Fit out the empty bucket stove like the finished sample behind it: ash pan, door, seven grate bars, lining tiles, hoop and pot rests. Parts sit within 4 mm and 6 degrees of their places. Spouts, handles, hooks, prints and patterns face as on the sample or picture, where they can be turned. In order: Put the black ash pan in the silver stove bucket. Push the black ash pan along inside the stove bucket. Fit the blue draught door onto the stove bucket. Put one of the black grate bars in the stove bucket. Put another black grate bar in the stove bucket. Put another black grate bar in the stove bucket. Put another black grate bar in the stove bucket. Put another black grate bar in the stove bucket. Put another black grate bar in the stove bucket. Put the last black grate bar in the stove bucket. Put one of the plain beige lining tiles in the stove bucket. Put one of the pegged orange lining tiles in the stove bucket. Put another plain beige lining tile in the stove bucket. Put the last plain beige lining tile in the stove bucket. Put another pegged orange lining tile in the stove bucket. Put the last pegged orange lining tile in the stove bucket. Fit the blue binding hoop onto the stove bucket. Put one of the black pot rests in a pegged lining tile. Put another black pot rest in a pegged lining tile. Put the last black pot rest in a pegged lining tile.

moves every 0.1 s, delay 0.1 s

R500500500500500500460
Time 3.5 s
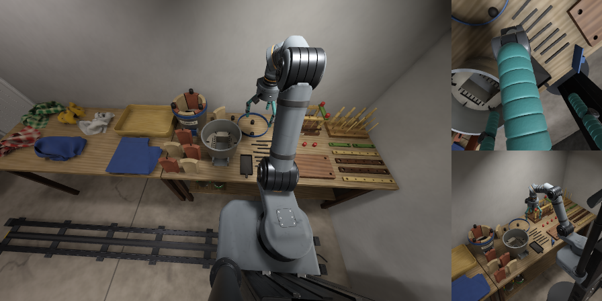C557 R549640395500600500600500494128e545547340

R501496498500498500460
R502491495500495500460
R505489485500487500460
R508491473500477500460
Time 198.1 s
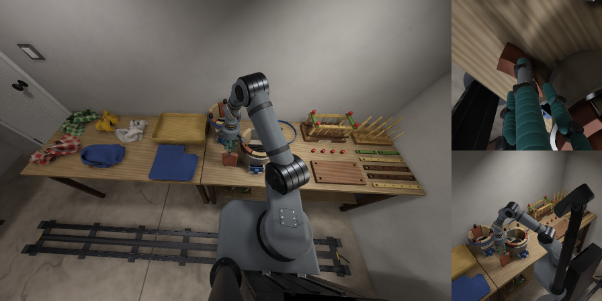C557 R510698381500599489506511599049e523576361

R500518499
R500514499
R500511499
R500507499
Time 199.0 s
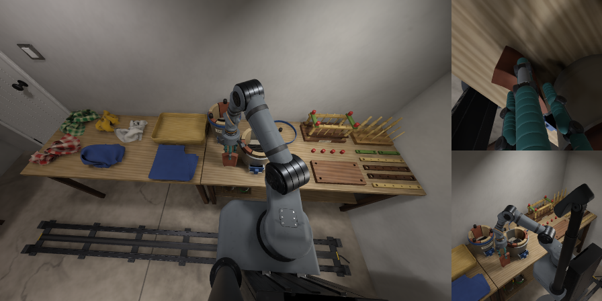C557 R510706380500599489506511599049e522581363

R500500500500500500460
R500500500500500500460
R500500500500500500462
hold
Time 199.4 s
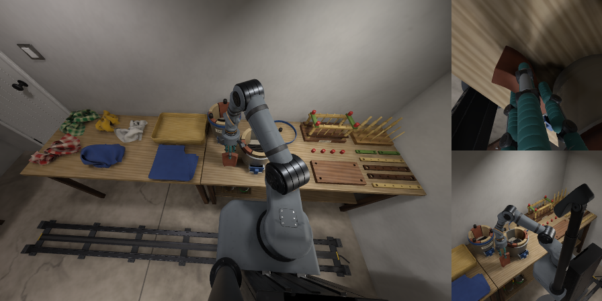C557 R510706380500599489506511599033e522581363

hold
hold
R500498501
R500493501
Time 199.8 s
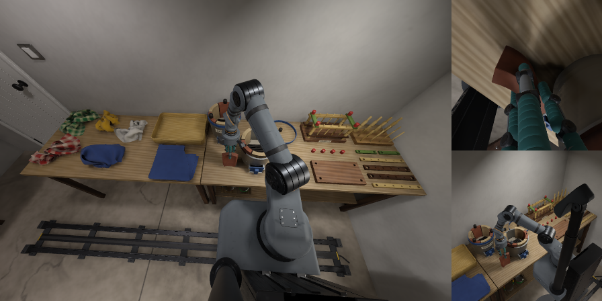C557 R510706380500599489506511599032e522581363

R500487500
R500482499
R500483499
hold
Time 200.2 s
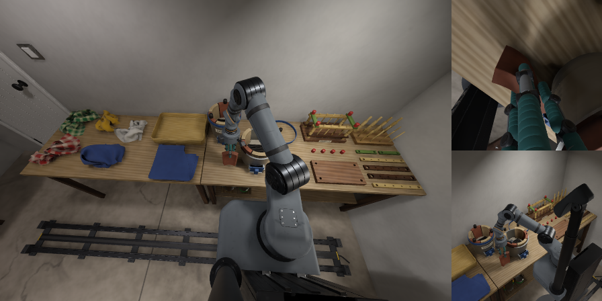C557 R510701380500599490506510599032e523576361

hold
hold
R500498500
R500497499
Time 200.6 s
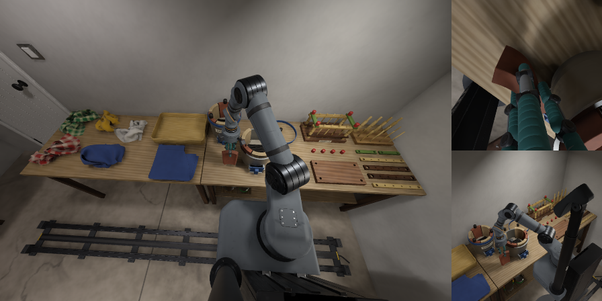C557 R510700380500599490506510599032e523576360

R500491500
R500483500
R500468500
R500456499
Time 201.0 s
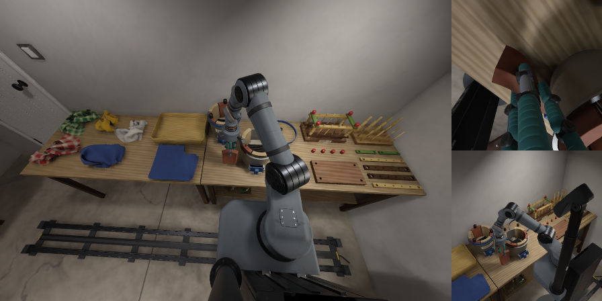C557 R510695380500599489506510599032e524570358

R500448499
R501446499
R502445502
R504446504
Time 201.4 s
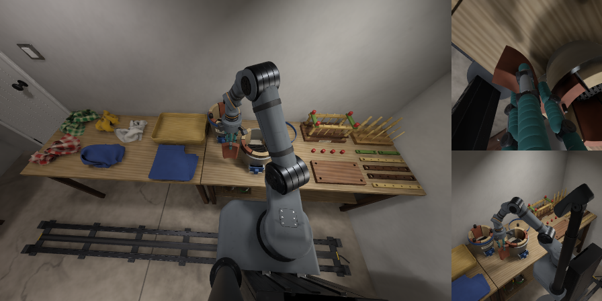C557 R510673380500599490506510599032e529557348

R509448507
R515450512
R523456519
R529464524
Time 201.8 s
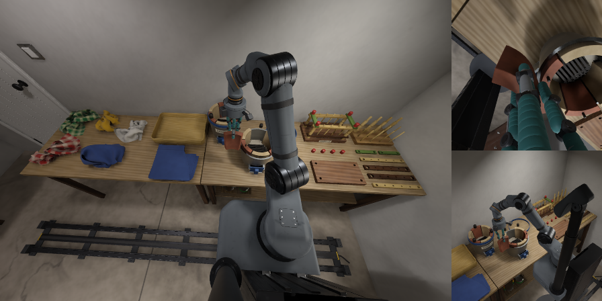C557 R515651384500599489506511599032e535551343

R535476529
R540488533500500500500
R542499534
R542504534
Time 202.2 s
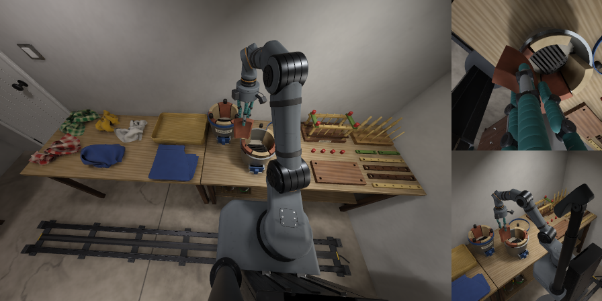C557 R531643397500599488506512599032e543556351

R541507534
R541508533
R539512532
R536518530
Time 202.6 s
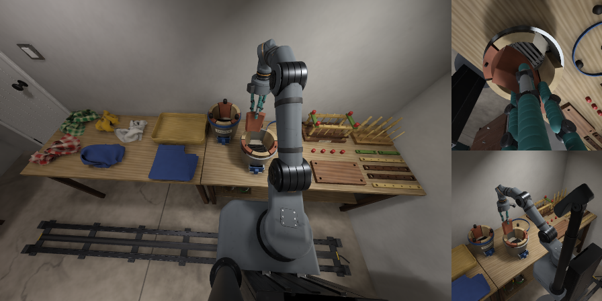C557 R549646411500599488506512599032e552570363

R523532520
R509544510
R500547503
R498544500
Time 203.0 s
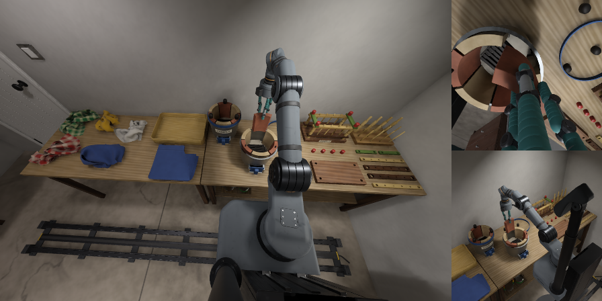C557 R558663418500599489506511599032e556582369

R499533499
R499519499
R498507500
R498500500
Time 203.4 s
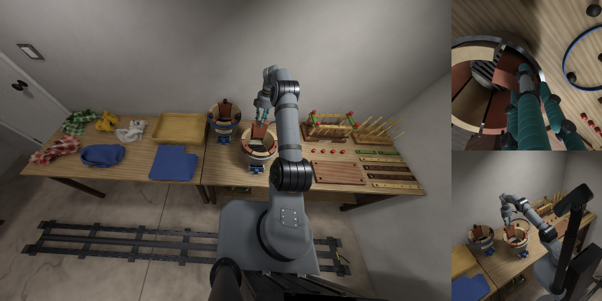C557 R558675418500599489506511599032e556585370

hold
hold
R499504501
R498510502499501500500
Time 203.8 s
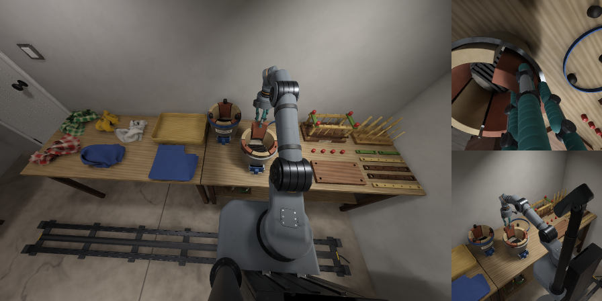C557 R558676419500599489506511599032e556587370

R498515501
R499517500
R501516498
R501513496
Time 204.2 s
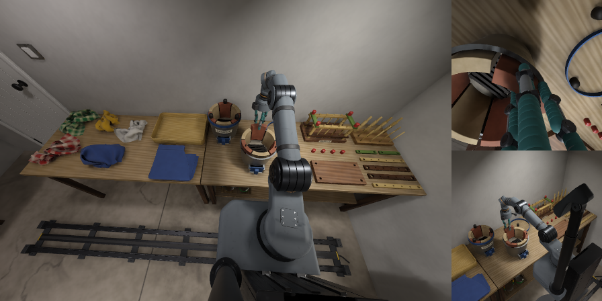C557 R557684419500599488507512599032e555592372

R500509497
R499505498
hold
R500499499
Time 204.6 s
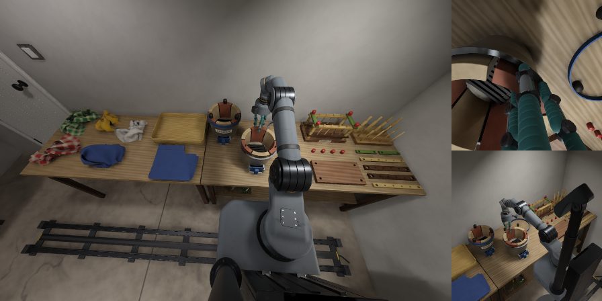C557 R557688418500599489507511599032e556593372

R500499499
hold
R500501499500500500512
hold
hold
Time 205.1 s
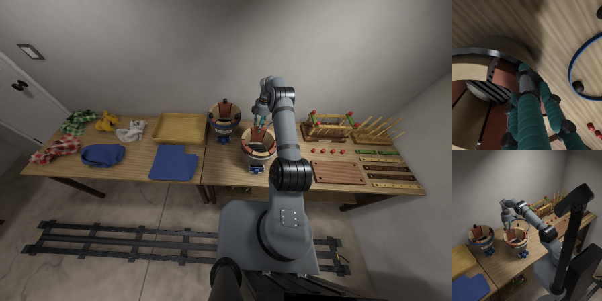C557 R557688418500599489507511599033e556592372

R500500500
R500499500
R500493501
R500485501
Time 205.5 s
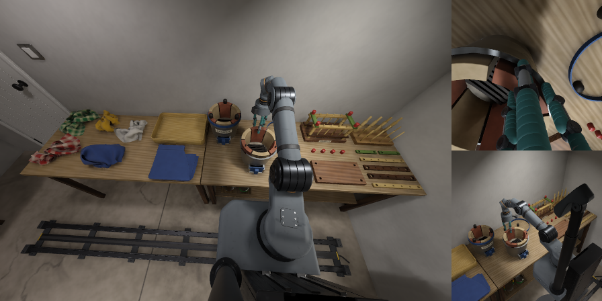C557 R557687418500599488507512599044e556592372

R501472501
R504462502500498500500
R511456503501493501500
R519456504502488501483
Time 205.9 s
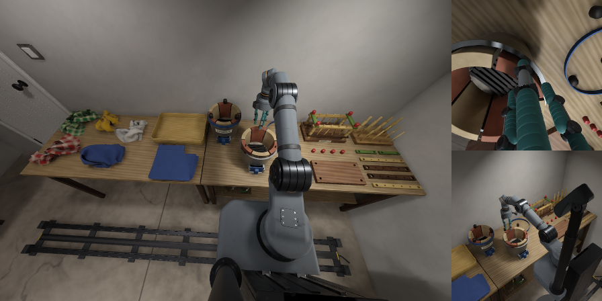C557 R558674419500599489504511599044e557585370

R531463505503482501500
R539472507504477501500
R544484508505475501500
R540493509505476501500
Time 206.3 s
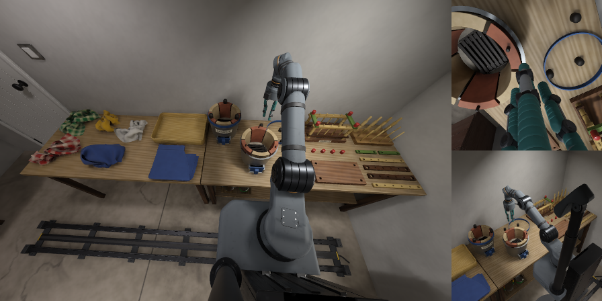C557 R572659422500600495475505597027e566581367

R527503506503484500500
R512509503501492500500
R503508502
hold
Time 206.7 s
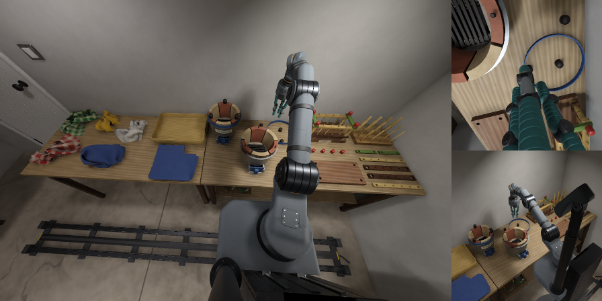C557 R582661424500600499456501590027e571584367

hold
hold
hold
B500492500
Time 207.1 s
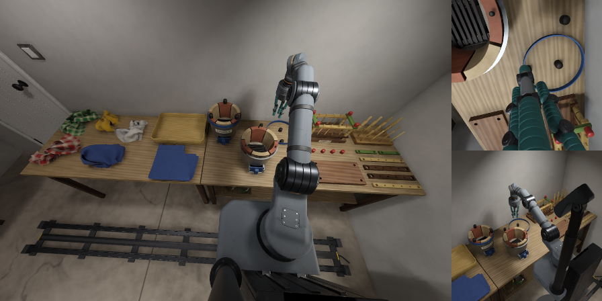C557 R582661424500600499456501590027e571584367

B500478500
B500463500
B500452500
B501444500
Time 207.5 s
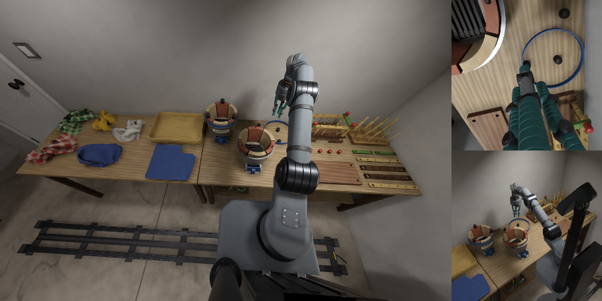C557 R582661424501600499456501590027e574584367

B501442500
B500444501
B500452501
B500463500
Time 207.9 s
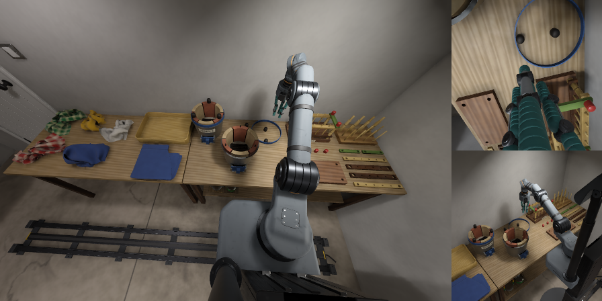C557 R582661424500600499456501590027e573584367

B500477500
B500491500
hold
hold
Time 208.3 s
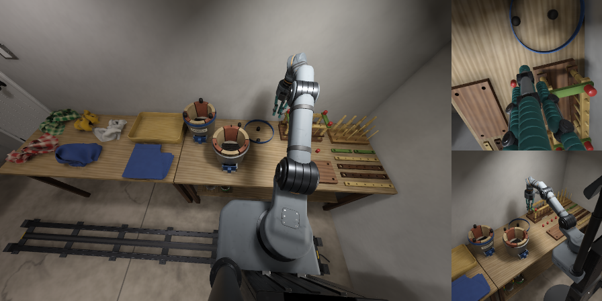C557 R582661424500600499456501590027e570584367

hold
hold
hold
hold
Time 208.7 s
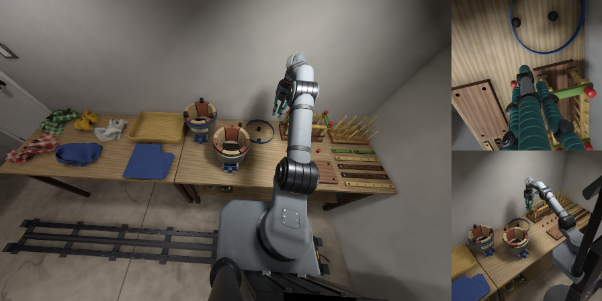C557 R582661424500600499456501590027e571584367

hold
hold
R501503500e500503500
R500508500e500508500
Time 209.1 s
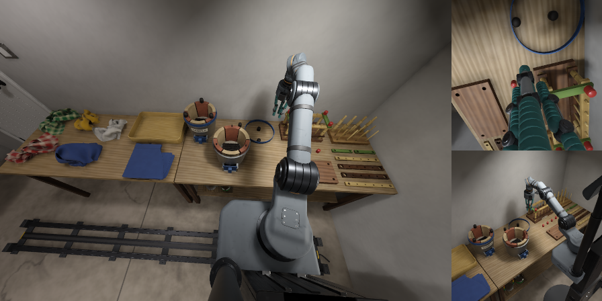C557 R582661424500600499456501590027e571584367

R500513500e500513500
R500517500e500517500
R500522500e500520500
R500526500e500521500
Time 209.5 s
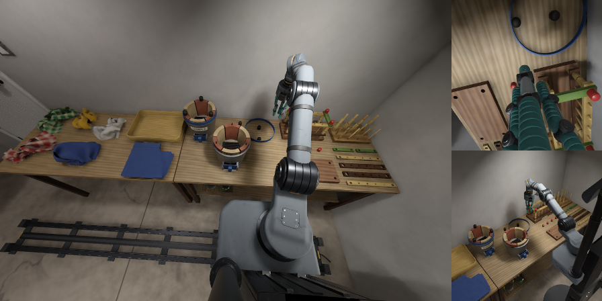C557 R582661424500600499456501590027e571585367

R500525500e500521500
R500521500e500521500
R500521500e500521500
R500520500e500520500
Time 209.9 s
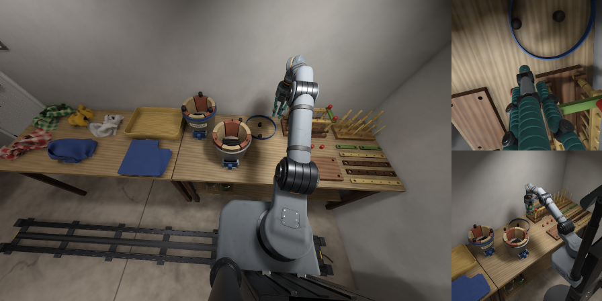C557 R582663424500600499456501590027e571585367

R500520500e500520500
R500521500e500521500
R500522500e500522500
R500520500e500521500
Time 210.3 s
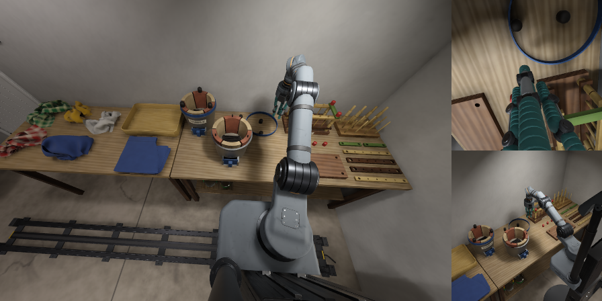C557 R582663424500600499456501590027e571585367

R500520500e500520500
R500519500e500520500
R500520500e500521500
R500520500e500521500
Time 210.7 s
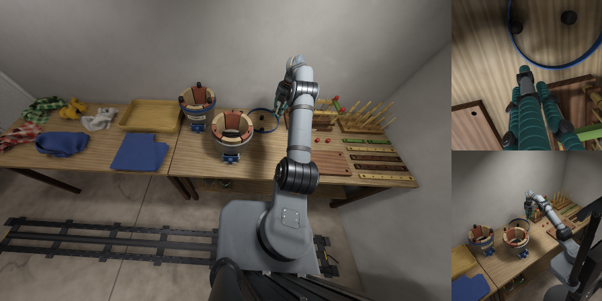C557 R582663424500600499456501590027e571585367

R500522500e500521500
R500521500e500521500
R500522500e500521500
R500520500e500521500
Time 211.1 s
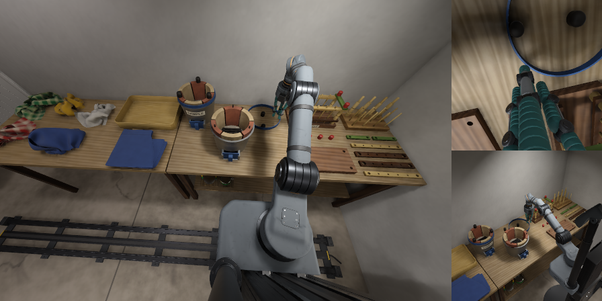C557 R582663424500600499456501590027e571585367

R500521500e500521500
R500520500e500521500
R500518500e500521500
R500512500e500518500
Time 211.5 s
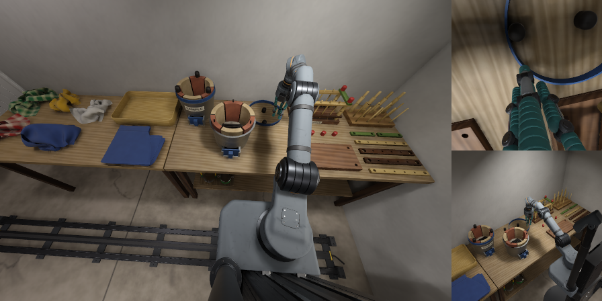C557 R582663424500600499456501590027e571584367

R500507500e500510500
hold
hold
hold
